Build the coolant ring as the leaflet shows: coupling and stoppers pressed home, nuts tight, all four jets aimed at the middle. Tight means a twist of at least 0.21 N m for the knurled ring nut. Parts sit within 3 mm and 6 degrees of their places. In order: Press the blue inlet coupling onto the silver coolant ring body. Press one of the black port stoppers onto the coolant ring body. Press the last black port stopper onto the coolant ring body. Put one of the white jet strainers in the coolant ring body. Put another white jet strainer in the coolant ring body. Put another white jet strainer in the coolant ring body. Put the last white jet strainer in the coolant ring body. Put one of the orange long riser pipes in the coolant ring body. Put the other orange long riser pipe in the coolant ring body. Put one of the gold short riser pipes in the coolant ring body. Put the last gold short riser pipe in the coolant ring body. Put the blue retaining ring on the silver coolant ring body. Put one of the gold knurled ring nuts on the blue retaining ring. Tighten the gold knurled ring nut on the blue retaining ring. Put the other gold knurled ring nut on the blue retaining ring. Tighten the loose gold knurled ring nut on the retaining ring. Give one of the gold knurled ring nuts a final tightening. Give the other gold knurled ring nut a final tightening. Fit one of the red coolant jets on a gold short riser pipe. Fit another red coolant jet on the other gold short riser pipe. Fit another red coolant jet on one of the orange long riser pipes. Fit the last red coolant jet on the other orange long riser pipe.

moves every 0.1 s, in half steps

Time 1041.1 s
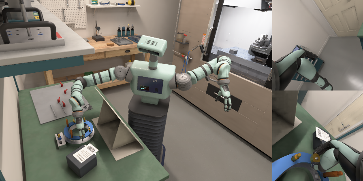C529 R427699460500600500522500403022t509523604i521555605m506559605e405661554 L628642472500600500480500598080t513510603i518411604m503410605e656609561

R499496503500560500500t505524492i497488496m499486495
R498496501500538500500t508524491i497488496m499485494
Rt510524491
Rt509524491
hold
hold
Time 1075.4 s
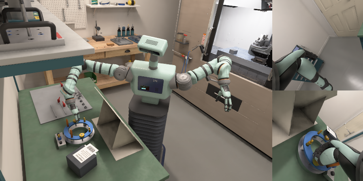C529 R409699495500600500551500414000t522545598i520551604m506560605e402636584 L628642471500600500480500598080t513510603i518411604m503410605e656609561

Rt491469506i500514501m499505500
Rt490467506i501514501m500506501
Rt487463504i500509500
Rt487468501i500503500m500502500
Rt497492500
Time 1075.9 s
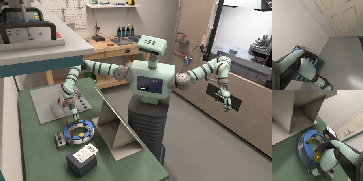C529 R407700495500600500551500414049t509505604i520566605m505567605e402636584 L627642472500600500480500598080t513510603i518411604m503410605e656609561

Rt502504500
Rt503509501
Rm500498500
Rt501503500m500499500
hold
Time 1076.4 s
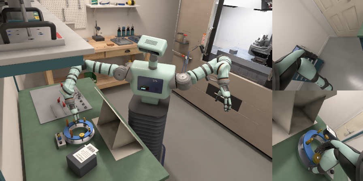C529 R408699495500600500551500414041t512512604i520565605m505566605e402636584 L627642472500600500480500598080t513510603i518411604m503410605e656609561

hold
hold
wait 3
R501496502500502500500e497522504
Re496544509
Re498556513
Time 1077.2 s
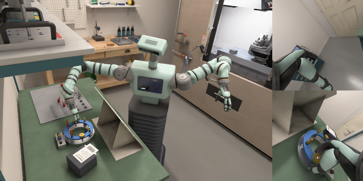C529 R408699495500600500550500413040t512513604i520565605m505566605e401641585 L627642471500600500480500598080t513510603i518411604m503410605e656609561

Re499568510
Re501574506
Re504568503
R501498502
hold
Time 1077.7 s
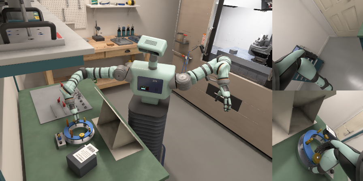C529 R408699495500600500550500413041t512513604i520565605m505566605e401656586 L627642471500600500480500598080t513510603i518411604m503410605e656609561

hold
R499474503
R492452506498502501500t501504500i500498500m500498500
R481450528498510501500t501509499i499496499m500496499e502468529
R471458556500518500500t501512498i499494499m500494498e508476557
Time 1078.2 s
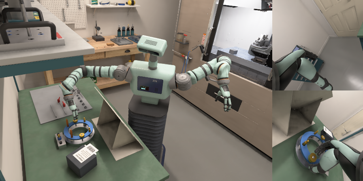C529 R405692498500600499547500412036t513516604i520564605m505565605e402651590 L627642471500600500480500598080t513510603i518411604m503410605e656609561

R463472579502526499500t500498500i500501500m500500501e515498574
R455486590502532499500m500502501
R451496595500534500500
R449498595501534502500
R450498597503534501500
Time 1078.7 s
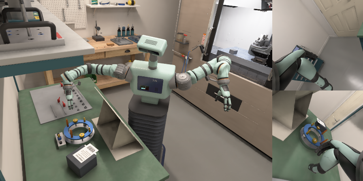C529 R393689521500600499520499402038t513515604i520564605m505564605e409657612 L627642472500600500480500598080t513510603i518411604m503410605e656609561

R452498596503534501500
R452498596503534501500
R452498596503534501500
R451498595502534499500
R451498595502534499500
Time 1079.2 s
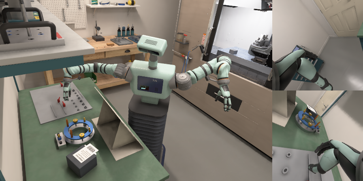C529 R380688547500600500488500401038t513514604i520565605m505565605e420661629 L627642472500600500480500598080t513510603i518411604m503410605e656609561

R449498595501534502500
R451498595501534502500
R452498596502534499500
R452500596502534499500
R451500595501534502500
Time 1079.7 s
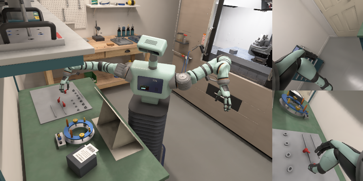C529 R366688574500600500457500410038t513514604i520565605m505565605e429661639 L627642472500600500480500598080t513510603i518411604m503410605e656609561

R451498595501534502500
R451498595501534502500
R451498595503536501500
R451500595502536499500e504502503
R451500595500534500500e499504498
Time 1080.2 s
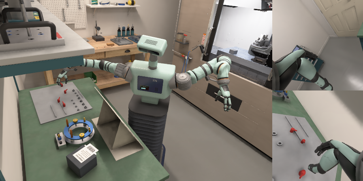C529 R352688600500600500430500428038t513514604i520565605m505565605e433661642 L627642472500600500480500598080t513510603i518411604m503410605e656609561

R450500593501534502500e495492498
R450500593503534501500e493490495
R453498589501534502500
R456500583501532502500
R462510573503528501500
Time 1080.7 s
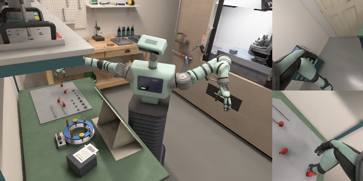C529 R339689625501600499412500453038t513514604i520565605m505565605e429658639 L627642472500600500480500598080t513510603i518411604m503410605e656608561

R470520559504524503500
R481532540504516503500
R489540522503508501500
R496538509
R500528500
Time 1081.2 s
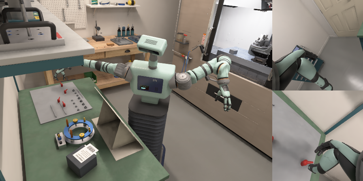C529 R334698634500600501407500464038t513514604i520565605m505565605e426661636 L627642472500600500480500598080t513510603i518411604m503410605e656608561

R502514499
R502502499
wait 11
R501496497
hold
hold
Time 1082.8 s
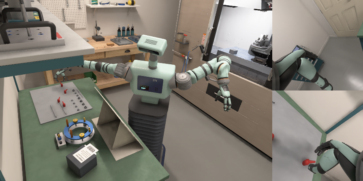C529 R334700634500600501407500464038t513514604i520565605m505565605e427662636 L627642472500600500480500598080t513510603i518411604m503410605e656608561

R502496499
hold
R503500501t500503500i500498500m500497500
R504512500498498501500i500499500m500498499
R504526500498496501500t501512498i499494499m500494498
R503532501t500500501i500499500m500499500
R500530500t500509499i500495500m500495500
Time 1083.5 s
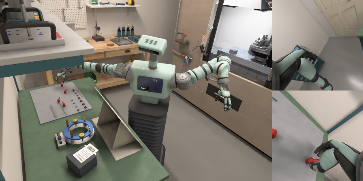C529 R335705634500600500407500463027t513521603i519561605m505560604e427665635 L627642472500600500480500598080t513510603i518411604m503410605e656608561

R500524500t499497501i501500501m500500501
R502516499
R502506499i500501500
hold
Rm500501500
hold
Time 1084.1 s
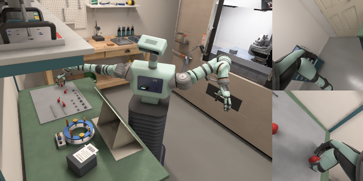C529 R334710634500600500407500463030t512519604i520561605m505561605e427667634 L627642472500600500480500598080t513510603i518411604m503410605e656608561

Rt500503500i500498500m500498500
Rt500505500i500496500m500495500
Ri500496500
Rt500505500i500495500m500495500
Rt500504500i500495500m500495500
Rt500504500i500495500m500495500
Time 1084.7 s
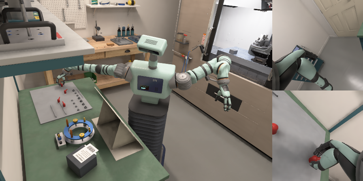C529 R334710634500600500407500463018t513525604i520555605m505554605e427667634 L627642472500600500480500598080t513510603i518411604m503410605e656608561

Rt500504500i500495500m500495500
Rt500499500i500495500m500501500
Rt500505498i500499499m500498499
Rt501511497i499497499m500496498
hold
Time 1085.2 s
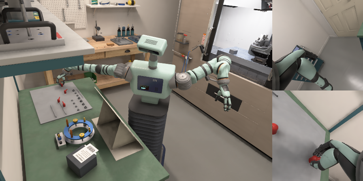C529 R334710634500600500407500463014t512526604i520552605m505552605e427667634 L627642472500600500480500598080t513510603i518411604m503410605e656608561

hold
R502494499i499495498m500495498
R502488499
R501470502
R500450500498498501500
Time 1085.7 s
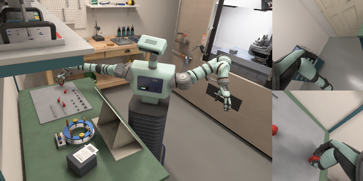C529 R334707634500600500407500463013t513526604i520552605m506552605e427666635 L627642472500600500480500598080t513510603i518411604m503410605e656608561

R501430497500488500500
R506416494500478500500
R518416474499472498500t501510497
R533424451499466498500t501512497i499495499m499494498
R546448430500464500500t501513496i499494499
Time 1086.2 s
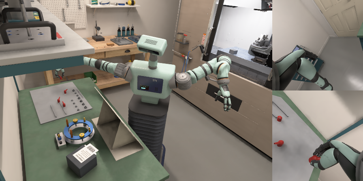C529 R338687629500600500417500444013t513527604i520552605m505552605e427657637 L627642472500600500480500598080t513510603i518411604m503410605e656608561

R555474416500464500500i499494498m499493497
R558490410499462498500m500493497
R560498409499462498500
R559500407499464498500
R559498407496464497500
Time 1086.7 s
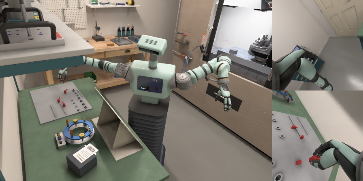C529 R353684604499600501441500419012t513527604i520552605m505552605e432660641 L627642472500600500480500598080t513510603i518411604m503410605e656608561

R562498408496462497500
R562498408499462498500
R559500407499462498500
R559500407498462496500
R560498409498464496500
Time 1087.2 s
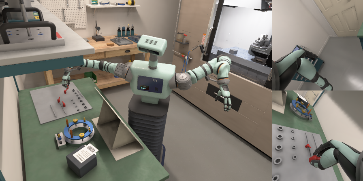C529 R369684579500600501473501404012t513527604i520552605m505552605e431661640 L627642472500600500480500598080t513510603i518411604m503410605e656608561

R559498407497464499500e477506478
R559498407497462499500e470508470
R560498409499462498500e466502466
R560496409499464498500e464500463
R559498407499464498500e461498457
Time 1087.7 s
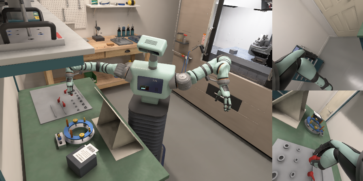C529 R385684554500600501507501400012t513527604i520552605m505552605e423661632 L627642472500600500480500598080t513510603i518411604m503410605e656609561

R559498407497462499500
R560496409497462499500
R560496409499464498500
R560498409499464498500
R560496409497464499500
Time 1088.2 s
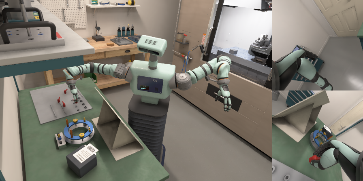C529 R401684529501600501541501409012t513527604i520552605m505552605e410656616 L627642472500600500480500598080t513510603i518411604m503410605e656609561

R560496409497464499500
R557496412497466499500
R554496419497468499500
R550496428497470499500
R541498437497476499500
